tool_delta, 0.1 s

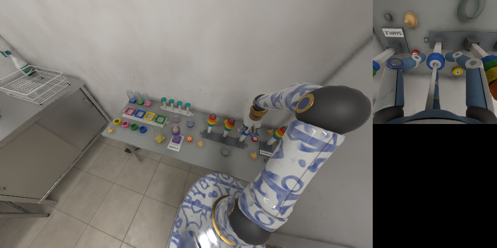R 371 640 414, 12 99 2, -67 6 74, 47, tips 0 -31 146, 27 16 147, -27 15 147. Base. Camera 1593, 0 80 59, 100 0 0

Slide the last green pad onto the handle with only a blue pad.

R498499485500500500499t500500500i500500500m500500500
